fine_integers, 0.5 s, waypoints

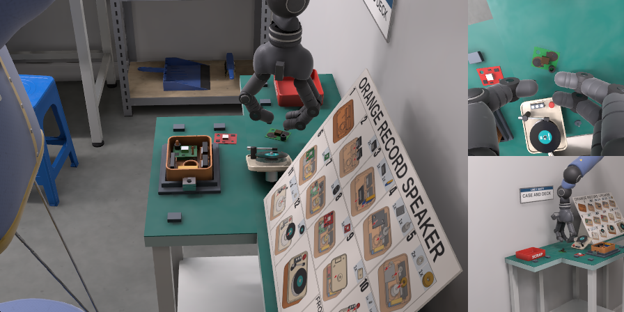R 648 105 849, -1 0 -100, 96 -27 -1, 20, tips 0 -22 158, 15 21 160, -15 20 160. Camera 511 -900 1505, 4 81 -59, 100 -5 0
64810,10494,84887,-24955,-18913,110,2038,0,-2239,15844,1517,2061,15982,-1517,2037,15972

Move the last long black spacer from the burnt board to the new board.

65887,10758,84493,-24987,-18944,-49,2052,0,-2301,15828,1517,2071,15974,-1517,2036,15984
